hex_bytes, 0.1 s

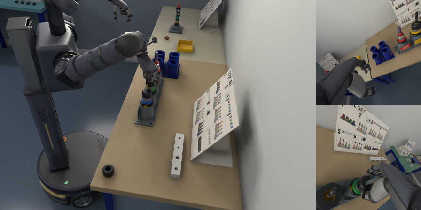R 5 762 1099, 0 100 1, 63 1 -77, 42, tips 15 17 124, 24 75 125, 6 74 125, -10 42 56, -22 42 51. L -185 633 1550, 0 100 0, -100 0 -5, 46, tips 15 -16 124, 24 -77 125, 6 -78 125, -10 -40 66, -21 -39 59. Base. Camera 937, 4 65 76, 100 -6 0

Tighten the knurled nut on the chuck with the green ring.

80480780A7FD801A8FB7180080080080080080080080080080080080080080080080080080080080080083C800800800800800800800800800800800800800800800800800800
